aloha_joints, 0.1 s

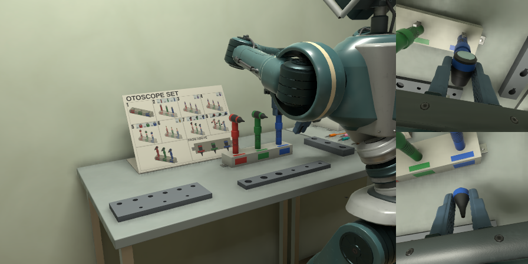R joints 106 23 -115 136 -124 81 -61, 373 -67 926, 56 0 -83, 1 -100 0, 21. L joints 103 -4 -103 63 -72 83 -115, 496 -75 970, 0 0 -100, 1 -100 0, 29. Torso joints 369. Base. Camera -587 796 1248, 87 -42 -24, -44 -89 -5
[1.790, -0.068, -1.802, 1.107, -1.260, 1.452, -2.002, 0.26, 1.855, 0.401, -2.002, 2.373, -2.171, 1.415, -1.064, 0.19, 0.369, 0.000, 0.000, 0.000]

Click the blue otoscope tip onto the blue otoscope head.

[1.790, -0.069, -1.802, 1.106, -1.260, 1.453, -2.003, 0.00, 1.868, 0.381, -2.046, 2.407, -2.330, 1.494, -0.985, 0.00, 0.369, 0.000, 0.000, 0.000]
